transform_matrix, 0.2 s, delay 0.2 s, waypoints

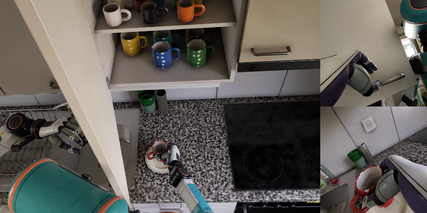R 548 -126 106, 49 76 -42, 84 -54 1, 70, tips 15 4 123, 21 91 122, 4 87 123, -13 87 119, -28 86 105. L 275 80 601, -41 -76 -50, -14 60 -79, 29, tips 15 -26 122, 21 -69 123, 4 -70 123, -13 -69 119, -28 -72 108. Camera -185 -243 1362, 62 8 -78, 2 -100 -8
right matrix: 0.226 0.839 0.495 0.548 0.358 -0.544 0.759 -0.126 0.906 0.005 -0.424 0.106; gripper: 0.070; thumb: 0.015 0.004 0.123; index: 0.021 0.091 0.122; middle: 0.004 0.087 0.123; ring: -0.013 0.087 0.119; little: -0.028 0.086 0.105
left matrix: -0.901 -0.141 -0.410 0.275 0.252 0.599 -0.760 0.080 0.353 -0.788 -0.504 0.601; gripper: 0.029; thumb: 0.015 -0.026 0.122; index: 0.021 -0.069 0.123; middle: 0.004 -0.070 0.123; ring: -0.013 -0.069 0.119; little: -0.028 -0.072 0.108

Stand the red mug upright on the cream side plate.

right matrix: 0.228 0.839 0.493 0.548 0.359 -0.543 0.759 -0.126 0.905 0.004 -0.425 0.078; gripper: 0.055; thumb: 0.019 0.049 0.111; index: 0.021 0.068 0.123; middle: 0.004 0.075 0.121; ring: -0.012 0.082 0.120
left matrix: -0.901 -0.141 -0.409 0.274 0.251 0.599 -0.760 0.080 0.353 -0.788 -0.505 0.600; little: -0.027 -0.072 0.108
